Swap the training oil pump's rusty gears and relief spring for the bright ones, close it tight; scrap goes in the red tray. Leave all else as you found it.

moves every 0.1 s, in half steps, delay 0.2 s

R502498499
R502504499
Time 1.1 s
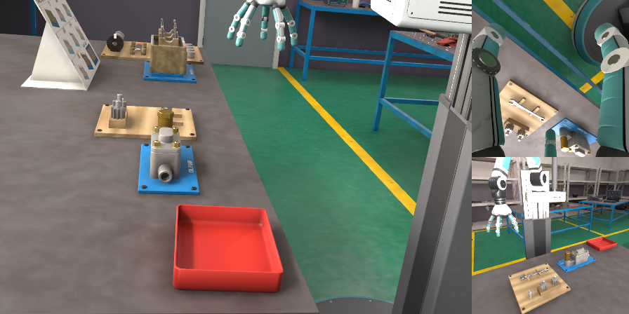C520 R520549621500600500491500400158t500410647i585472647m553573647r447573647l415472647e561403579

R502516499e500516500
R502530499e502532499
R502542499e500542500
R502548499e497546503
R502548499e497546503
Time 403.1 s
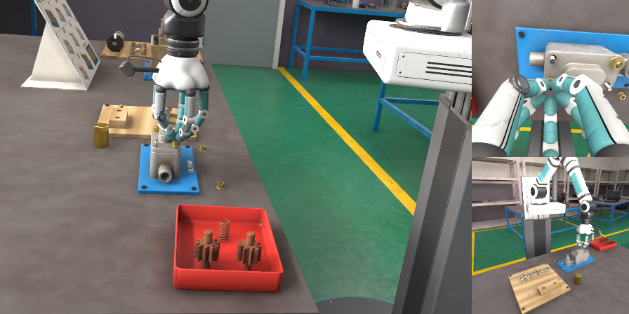C520 R478579504500600500568500574013t500486647i514496646m508511647r491512646l487496646e539437522

R503498501500396500500
R501498502500398500500
R501498502500398500500
R501500502500396500500
R501500502500396500500
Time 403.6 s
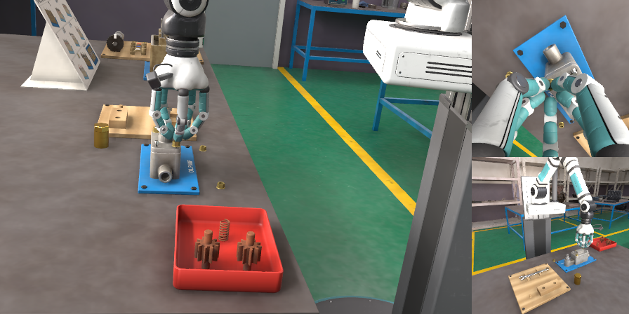C520 R478579504500600500468500595016t500484647i515495646m510513647r491513646l485496646e539436522

R501498502500398500500
R503498501500398500500
R503498501500398500500
R503498501500398500500
R501498502500398500500
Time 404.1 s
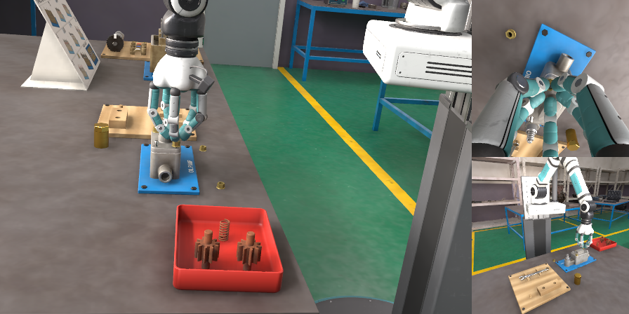C520 R478580504499600500404499527016t500484647i515495646m510513647r491513646l485496646e538437522

R501498502500396500500
R503498501500396500500
R503498501500398500500
R503498501500398500500
R503498501500396500500
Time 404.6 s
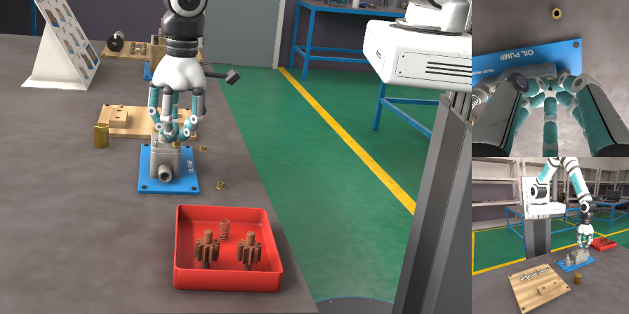C520 R478580504500600500423500436016t500484647i515495646m510513647r491513646l485496646e538437523

R503498501501396502500
R503498501501398502500
R503498501500398500500
R503500501500398500500
R501500502500398500500
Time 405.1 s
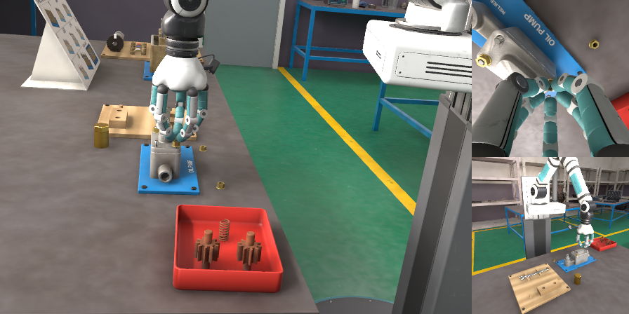C520 R478580504500600500510500400016t500484647i515495646m510513647r491513646l485496646e538437522

R503498501500396500500
R503498501500396500500
R503498501500400500500
R501498502500432500500
hold
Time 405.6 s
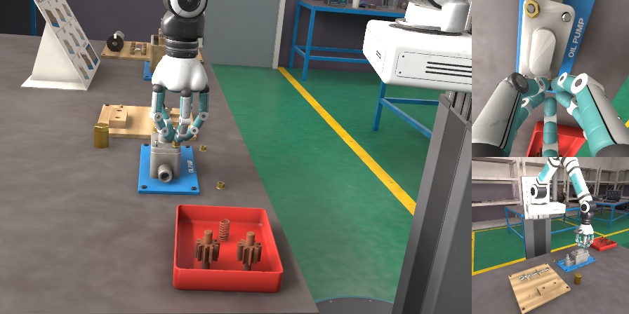C520 R478580504500600500588500452016t500484647i515495646m510513647r491513646l485496646e538437522

R503498503499496503500
hold
R503498501500500500500
hold
Rt500501500m499499500
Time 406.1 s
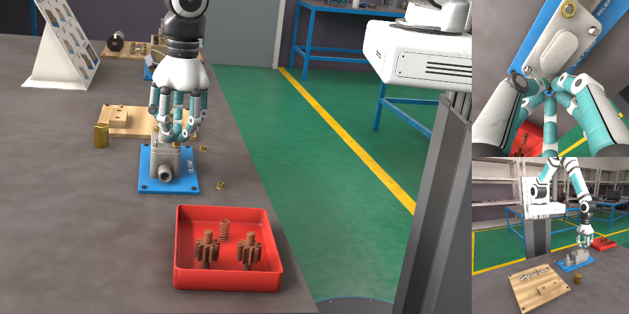C520 R478580504499600500598501481016t500484647i515495646m510513647r491513646l485496646e538437522

R501506502t500505500i496501500m497496500r502497500l504501500
R501516502
R503514501500502500500t500505500m497496500
R503506501500508500500t500502500i495502500r503496500l505501500
R503502501500538500500t500500499i501500500m499499499
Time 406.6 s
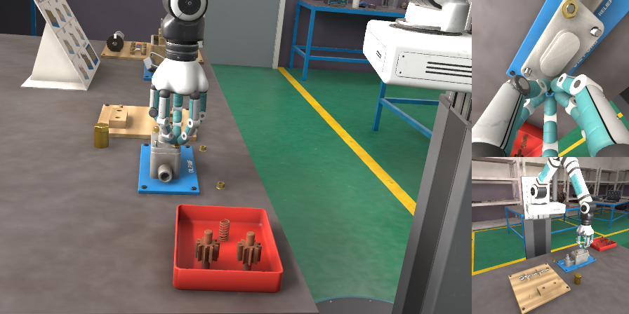C520 R478582504500600500598500481010t500488647i513496647m508511647r492511646l487496646e537438522

R503504501500576500500r502498500l501500500
R503504501500598500500t500507496i491503494m493491494r504493495l508502494
R503504501498604501500m493492495l508502495
R503502501498604501500
R503502501500604500500i492504496r502495497
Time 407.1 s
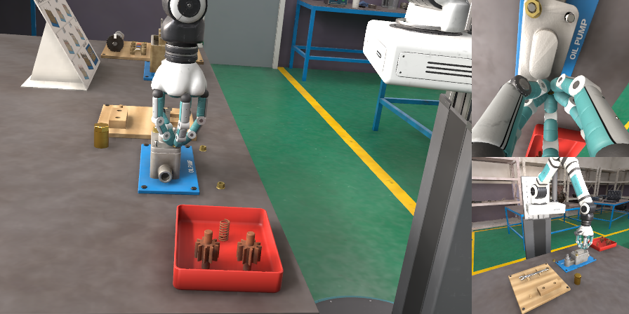C520 R478582504500600500578500437008t500488646i513495647m508510647r494510647l489497647e537438522

R501504502500604500500m496494497r502495497
R501506502500604500500i493503496m495494496
R503506501500604500500
R503506501500604500500
R501506502498604501500
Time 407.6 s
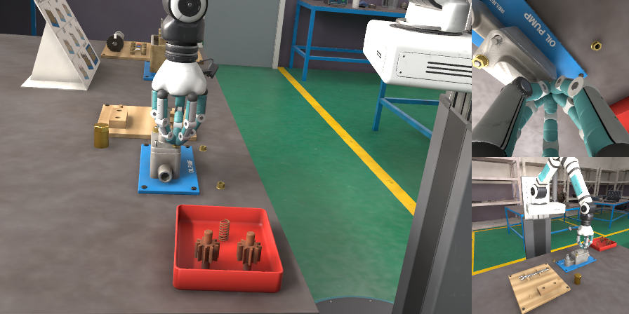C520 R478582504499600500502500400004t500490646i511496646m506508646r494509645l490497646e537438522

R501506502498604501500
R503506503500604500500
R503506501499604498500
R503506501498604501500
R503506503500604500500
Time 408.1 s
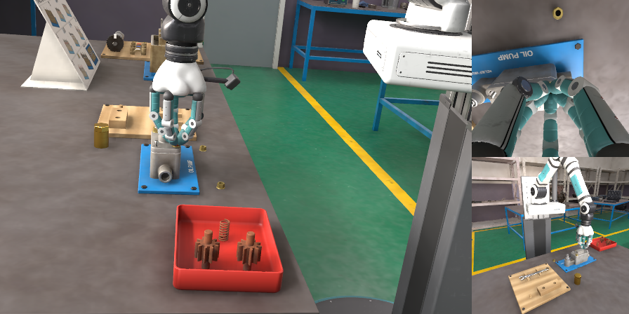C520 R478582504500600500413500450004t500490646i510496646m506508646r494508645l490497646e537438522

R503506503500602500500
R503506503500602500500
R503506503500604500500
R503506501500604500500
R503506501498604501500
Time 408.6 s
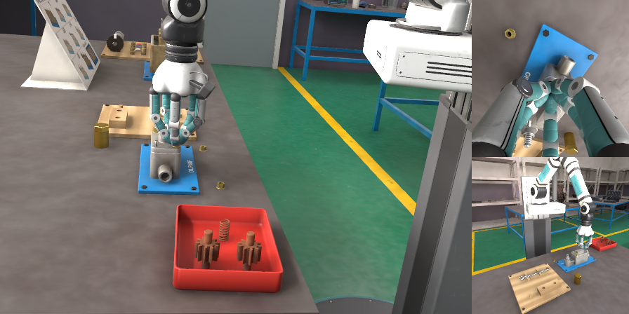C520 R478582504500600500410500543004t500490646i510496646m506508646r494509645l490497646e537438522

R503506503498604501500
R503506503500604500500
R503506501500604500500
R503506501500604500500
R504506500500604500500
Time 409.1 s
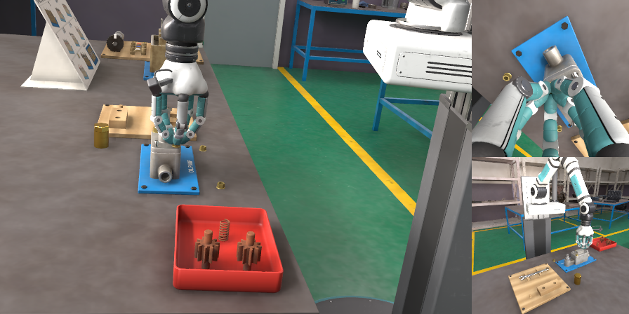C520 R478582504500600500484500599004t500490646i510496646m506508646r494509645l490497646e537438522

R504506500500604500500
R503506501500604500500
R503506501498592501500
R503506501498552501500
R503506501500518500500r503495497
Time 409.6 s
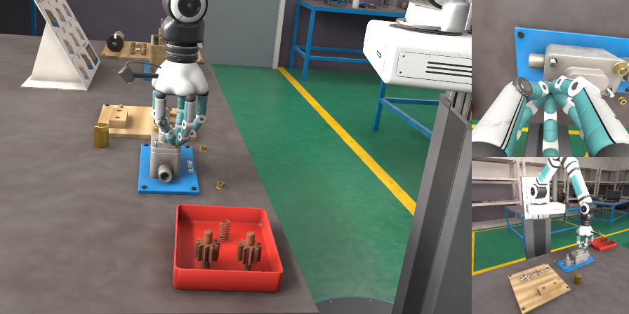C520 R478582504500600500572500569004t500490646i510496646m506508646r494509646l490497646e537438522

hold
hold
hold
hold
R503492501i494502497m495494496l506501496
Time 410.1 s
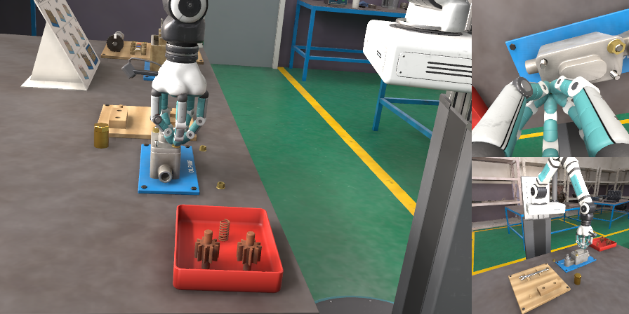C520 R478582504499600500587500550004t500490646i510496646m506508646r494509646l490497646e537438522

R503482501499492498500t500501499i497501498m498497498r501498498l503500498
R503484501500456500500t500496500i502499500m501502500r498502500l498499500
R503492503498418501500t500494501i505499501m503505500r497504501l495498501
R503496503500402500500
R502498504500398500500
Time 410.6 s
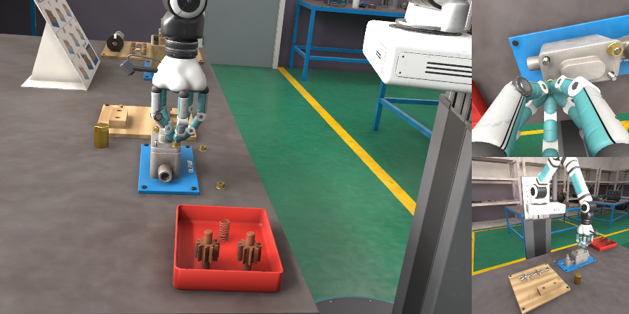C520 R478580504500600500579500562006t500489646i511496646m507509646r493509645l489497646e538437522

R501498502500396500500
R501498502500398500500
R503498501500398500500
R503500501500396500500
R501500502500396500500
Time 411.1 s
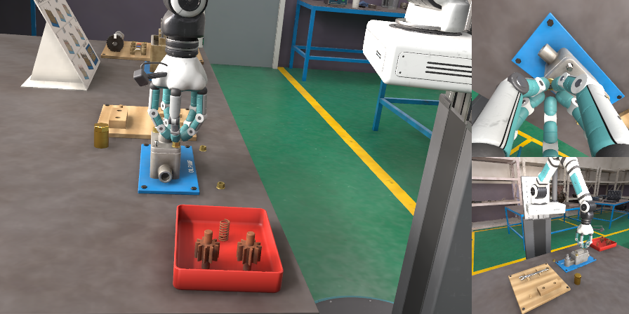C520 R478580504500600500495500600015t500484647i515495647m509513646r491512646l485495647e538437522

R501498502500398500500
R501498502500398500500
R501498502500398500500
R503498501500398500500
R503498501500396500500
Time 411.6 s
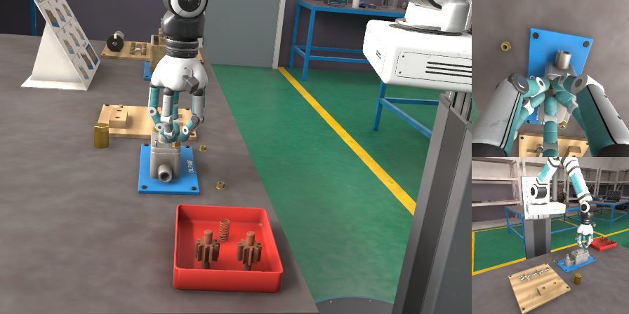C520 R478580504500600500415500552015t500484647i515495647m509513646r491513646l485495647e538437522

R503498501500396500500
R501498502500398500500
R501498502500398500500
R502498499500398500500
R502498499500398500500
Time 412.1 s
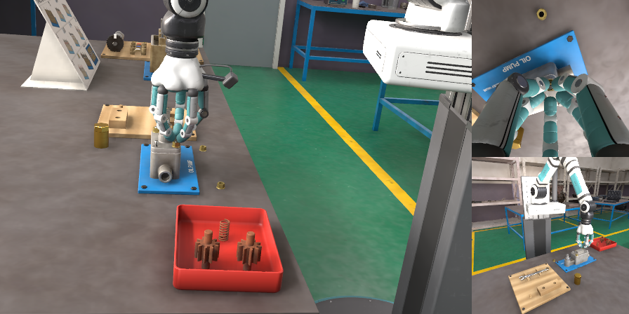C520 R478580504500600500409500459015t500484647i515495647m509513646r491513646l485495647e538437522

R503498501500396500500
R503500501500396500500
R503500501500398500500
R503498501500398500500
R503498501500398500500
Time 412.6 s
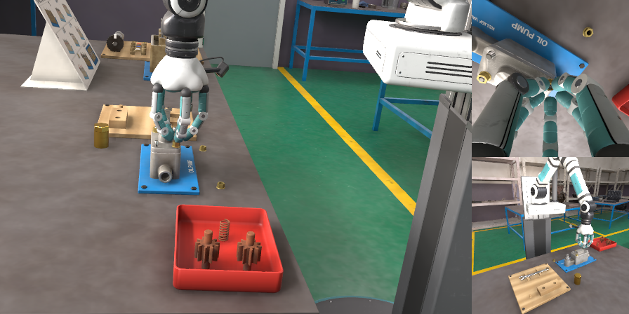C520 R478580504500600500483500402015t500484647i515495647m509513646r491513646l485495647e538437522

R503498501500398500500
R501498502500396500500
R502498504500396500500
R503498503498398501500
R503498501498418501500
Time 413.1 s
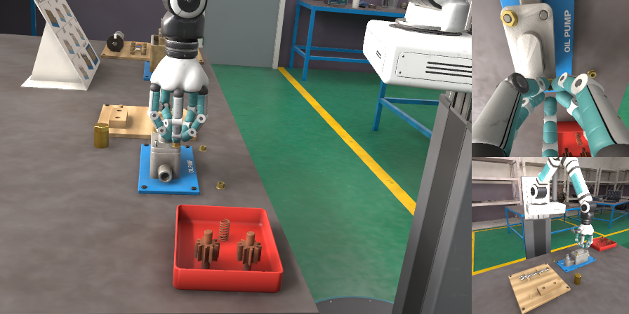C520 R478580504500600500571500430015t500484647i515495647m509513646r491513646l485495647e538437522

R503498501501458502500
R503498501501488502500
hold
hold
R502512504t500504500i496501500m499498500r502498500l503501500
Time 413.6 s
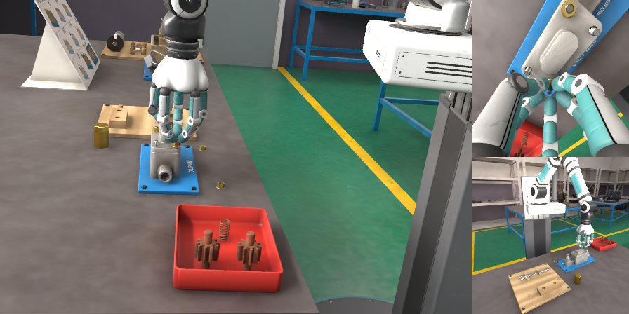C520 R478580504500600500598500481015t500484647i515495647m509513646r491513646l485495647e538437522

R501522502t500505500i495501500m498496500r503496500l505502500
R501516502500502500500t500505500i494501500
R503504501500510500500t500500499i498500499m497496500l506502499
R503500501500546500500t500506497i492502496m496495497r504494496l507502496
R503502501500584500500t500514491i481507487m488485488r512484487l519506487
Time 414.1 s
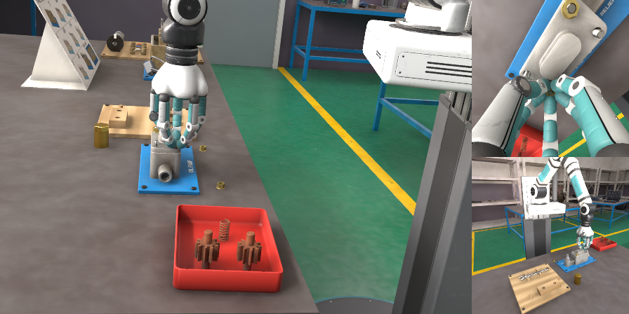C520 R478583504500600500598500480011t500487648i513496648m509511647r492511647l487496647e537439522

R503500501500600500500t500522485i471511477m482477477r517476477l528509477
R503500501500602500500t500523484i468512474m480475475r518475476l530509476
R506500504497604499500i468514472r516477478l526508479
R506506504497606499500t500517488i472514476m486476478l524507480
R505506502499604498500
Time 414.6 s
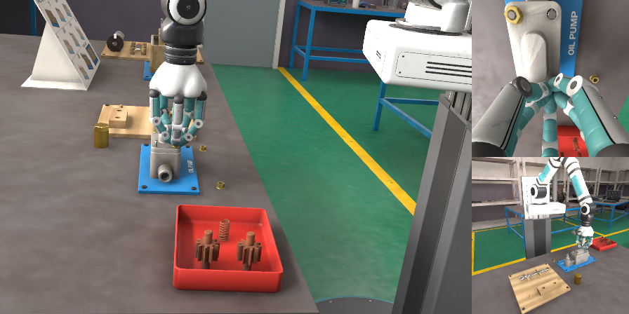C520 R477582503499600500562501421001t500493643i509492646m503510645r495506644l494499643e537438522

R507506501501604497500
R506506500500604500500
R504506500500604500500
R504506500499604498500
R504508500499604498500t500494503i503504501m504502502r500501502l496497503
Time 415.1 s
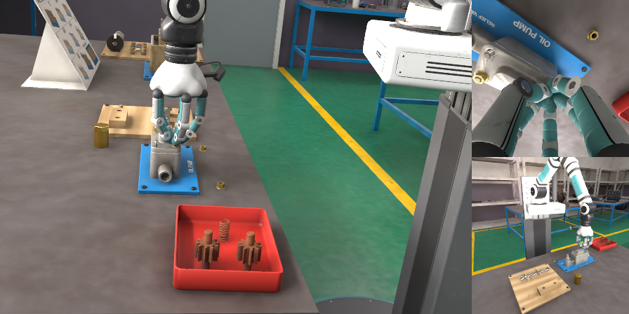C520 R477582504499600500470500405001t500493644i508492645m504510645r495506644l493499644e537438522

R504508498500604500500t500497502i500505499m501499500r500500501l499499501
R503508501500604500500t500506496i488509491m492490493r507489492l511502493
R503508501498604501500t500505497i488508492m493492494r506489492l511502494
R503508501498604501500t500501500i493505496m496497498r503494496l505500498
R503508501500604500500i492505496m496498498r503494496l506500498
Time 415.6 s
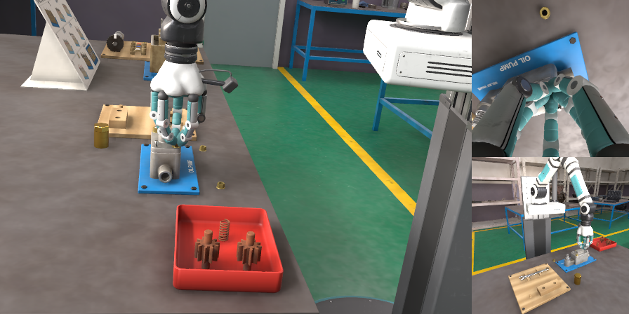C520 R478582504500600500404500471004t500492644i511494646m507508645r495510646l490499645e537439522

R503508501500604500500t500502499i491505495m496498498l506500497
R503510503498604501500t500501499i492505495r501494497l506500497
R503510503498604501500
R503508501500604500500i491505495
R503508501499604498500t500501500i492505495
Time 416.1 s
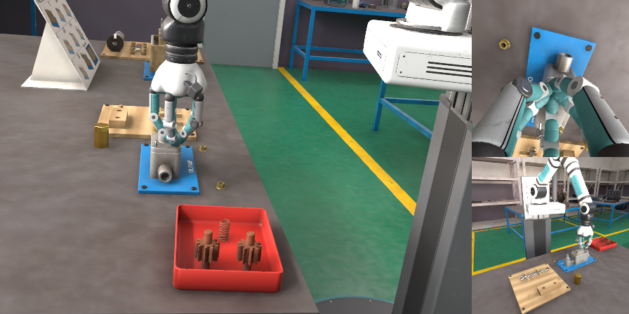C520 R478582504500600500422500562003t500492644i511494647m508506644r496510645l490499645e537438522

R503508501500604500500
R504508500500604500500
R504508500500604500500r502494497
R503508501500604500500
R503508501500604500500
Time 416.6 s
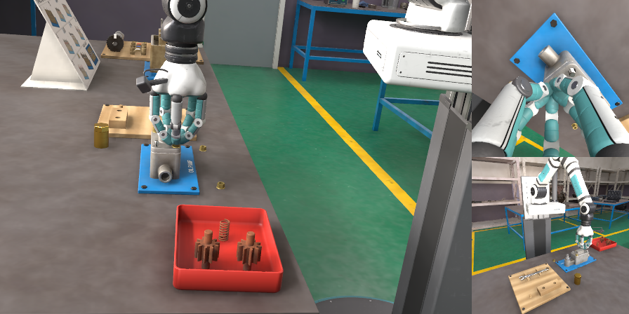C520 R478582504500600500497500600003t500492644i511494647m507506644r496510645l490499645e537438522

R503508501498604501500
R503508501500586500500
R503508501500544500500
R505510502500514500500
hold
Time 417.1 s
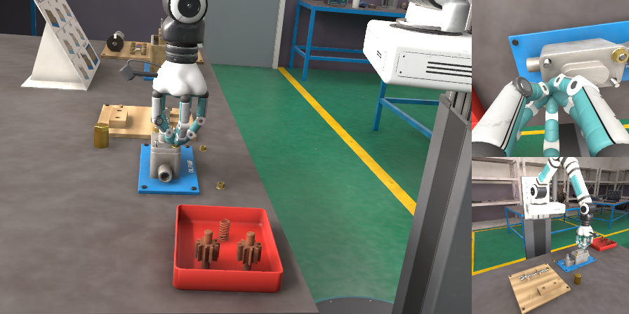C520 R478582504500600500583500555003t500492644i511493646m508506644r496510645l490499645e537438522

R503510503
R503502503t500501500i494506496m495499499r501494497l505499498
R503488503t500498501i498504498m498502500r499498499l501498500
R503482503499480498500t500494502i502503500m500505502r496502501l497497501
R503486503500440500500t500493502i503501500m502506502r495503501l495497501
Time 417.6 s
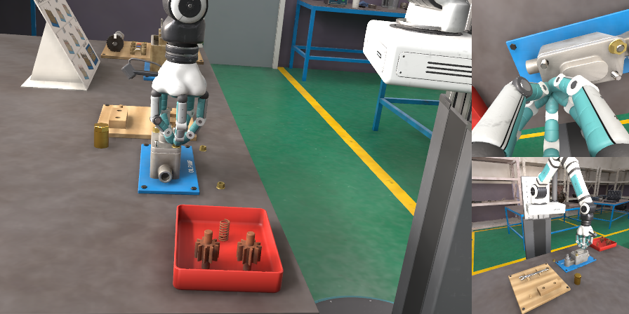C520 R478582504500600500586500550003t500491645i511493647m508506645r496510645l490498645e537438522

R503494503500410500500
R503496501500400500500i502500500
R501498502500398500500
R501498502498396501500m500501500
R501498502498396501500
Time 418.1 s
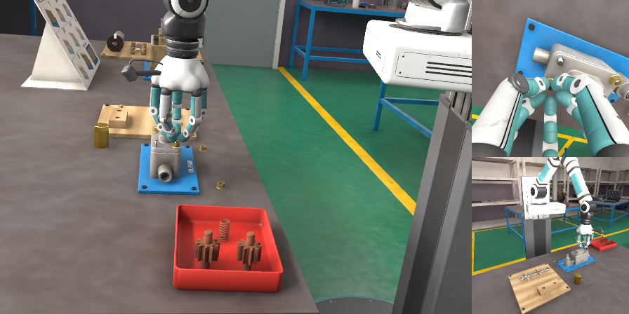C520 R478580504500600500535500594015t500484647i515495647m509512647r491513647l485496646e538437522

R501498502500398500500
R501500502500398500500
R503500501500396500500
R503498501500396500500
R501498502500398500500
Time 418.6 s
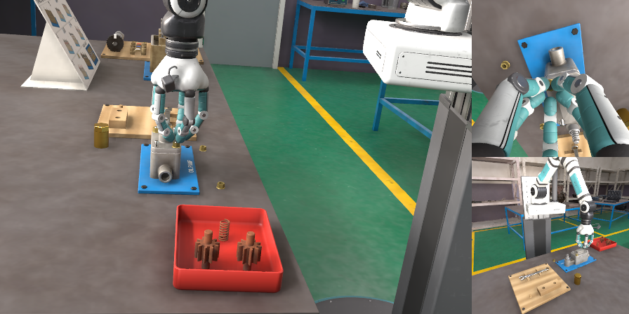C520 R478580504500600500442500582016t500484647i515495647m509513646r490513647l485495646e538437522

R501498502500398500500
R501498502500398500500
R503498501500398500500
R503498501500398500500
R503498501500396500500
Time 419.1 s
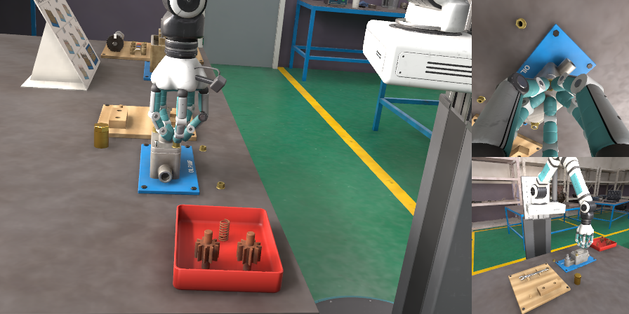C520 R478580504500600500400500499016t500484647i515495647m509513647r490513647l485495646e538437522

R501498502500396500500
R501498502498398501500
R503498501498398501500
R503498501501396502500
R503500501501396502500
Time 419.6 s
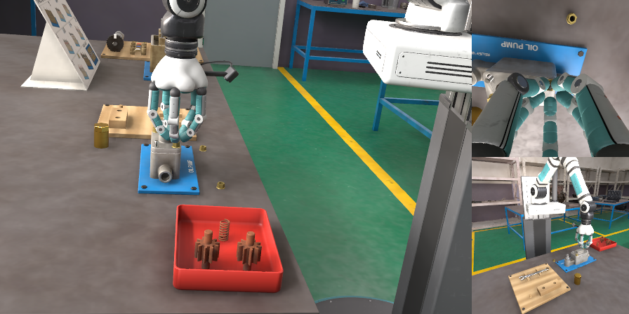C520 R478580504500600499445500417016t500484647i515495647m509513647r490513647l485495646e538437522

R503500501500398500500
R503498501500398500500
R503498501500398500500
R503498501500398500500
R503498501500396500500
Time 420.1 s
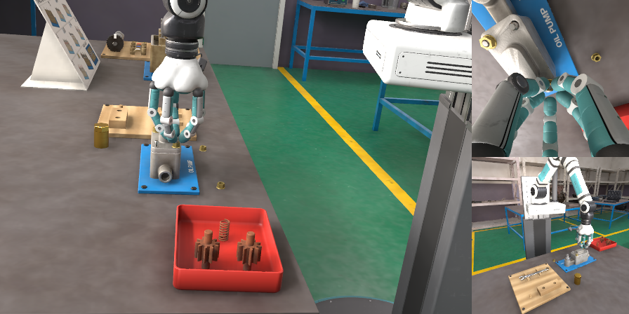C520 R478580504500600500538500407016t500484647i515495647m509513647r490513647l485495646e538437522

R503498501501396502500
R503498501501400502500
R503498501500432500500
hold
R502498504
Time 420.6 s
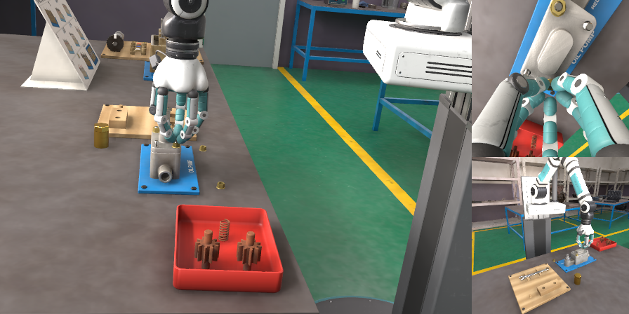C520 R478580504500600500597500475016t500484647i515495647m509513647r490513647l485495646e538437522

hold
Rt500502500i498501500m500499500r501499500
R503508501t500505500i495502500m497496500r503496500l504501500
R503520501t500506500
R501518502t500506500i494502500m497496500r503496500l504501500
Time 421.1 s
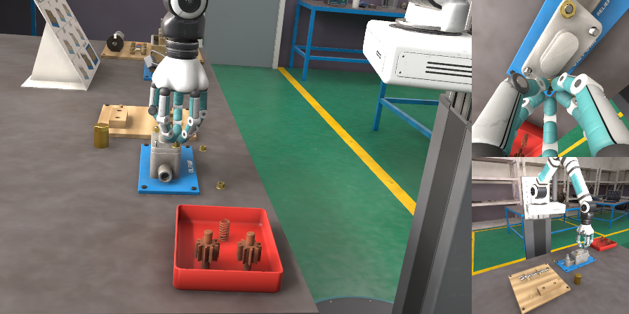C520 R478580504500600500598500480015t500485647i515495647m509513647r491512647l485495646e538437522

R503508501500506500500t500500499i499500500m497495500r504496500l505501500
R504506500500538500500t500500499i499499499m500499499r501499499l505501500
R504508500500576500500l504501500
R503508501498598501500t500512494i484506490m491488491r508488491l513504491
R503506501497604499500t500521488i472510481m483479482r515478482l524507481
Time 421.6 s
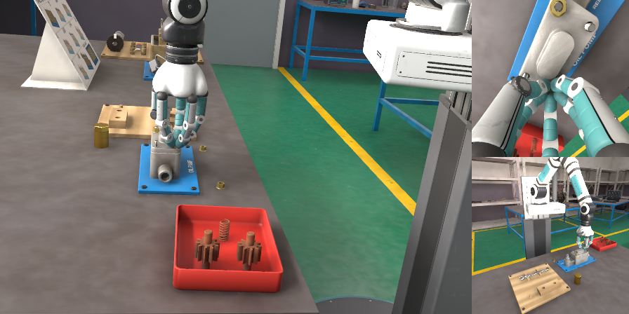C520 R478583504500600500592500461009t500487647i513496648m508510648r493510648l488496648e537438522

R503506503499604498500t500525484i464512472m478473474r518472475l530509473
R503508501500604500500t500518489i473509480m485479481r513479482l524507481
R503510501500604500500i473508480m485479481r514478481l524506481
R503510501500604500500t500518488i472508479m484478480r515478480l525507480
R503510501498604501500t500519487i471509477m483478479r515476479l526507479
